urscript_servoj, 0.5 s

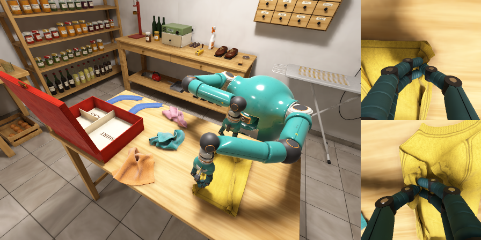R joints 128 36 -71 106 103 -94 -5, 394 51 72, 0 0 -100, -24 97 0, 0, tips 0 -10 145, 12 3 146, -12 2 147. L joints 119 44 -70 62 -94 95 -25, 660 127 40, 7 4 -100, 35 -94 -1, 0, tips 0 5 146, 12 -4 147, -12 -5 145. Torso joints 335. Base. Camera 1008 364 714, -51 -58 -63, -77 63 5
servoj([2.2418, 0.6237, -1.2421, 1.8463, 1.7899, -1.6350, -0.0810]) # right
rq_move(255) # right
set_thumb([0.000, -0.010, 0.145]) # right
set_index([0.012, 0.003, 0.146]) # right
set_middle([-0.012, 0.002, 0.147]) # right
servoj([2.0691, 0.7696, -1.2223, 1.0887, -1.6333, 1.6605, -0.4443]) # left
rq_move(255) # left
set_thumb([0.000, 0.005, 0.146]) # left
set_index([0.012, -0.004, 0.147]) # left
set_middle([-0.012, -0.005, 0.145]) # left
set_torso([0.335])
set_base([0.000, 0.000, 0.0000])

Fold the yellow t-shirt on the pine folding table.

servoj([2.2559, 0.5544, -1.2609, 1.8067, 1.7811, -1.6169, 0.0773]) # right
set_thumb([0.000, 0.017, 0.129]) # right
set_index([0.012, -0.016, 0.135]) # right
set_middle([-0.012, -0.019, 0.134]) # right
servoj([2.0575, 0.7958, -1.2201, 1.1197, -1.6319, 1.6578, -0.4406]) # left
set_thumb([0.000, -0.023, 0.128]) # left
set_index([0.012, 0.019, 0.134]) # left
set_middle([-0.012, 0.015, 0.135]) # left
set_base([0.000, 0.000, 0.0002])
